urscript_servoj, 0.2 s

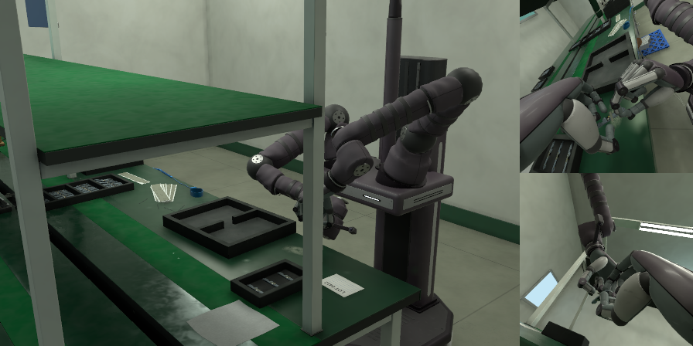R joints 24 105 46 115 -70 -83 -71, 541 218 92, 84 54 0, 1 0 100, 0, tips 17 32 121, 17 47 123, 7 38 65, -9 36 57, -23 36 52. L joints 53 36 58 110 -20 36 -55, 557 225 80, -3 -7 -100, -45 89 -5, 12, tips 16 -22 121, 16 -62 122, 7 -35 80, -9 -32 70, -22 -32 62. Torso joints 439. Camera 1544 1262 671, -58 -76 -29, -79 61 -2
servoj([0.4153, 1.8299, 0.8101, 2.0096, -1.2237, -1.4433, -1.2360]) # right
rq_move(255) # right
set_thumb([0.017, 0.032, 0.121]) # right
set_index([0.017, 0.047, 0.123]) # right
set_middle([0.007, 0.038, 0.065]) # right
set_ring([-0.009, 0.036, 0.057]) # right
set_little([-0.023, 0.036, 0.052]) # right
servoj([0.9325, 0.6209, 1.0104, 1.9179, -0.3445, 0.6332, -0.9613]) # left
rq_move(228) # left
set_thumb([0.016, -0.022, 0.121]) # left
set_index([0.016, -0.062, 0.122]) # left
set_middle([0.007, -0.035, 0.080]) # left
set_ring([-0.009, -0.032, 0.070]) # left
set_little([-0.022, -0.032, 0.062]) # left
set_torso([0.439])

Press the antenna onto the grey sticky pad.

set_thumb([0.018, 0.048, 0.114]) # right
set_index([0.021, 0.032, 0.112]) # right
set_ring([-0.009, 0.035, 0.058]) # right
set_little([-0.023, 0.035, 0.052]) # right
servoj([0.9306, 0.6269, 1.0087, 1.9066, -0.3472, 0.6405, -0.9632]) # left
set_index([0.016, -0.063, 0.123]) # left
set_middle([0.007, -0.036, 0.080]) # left
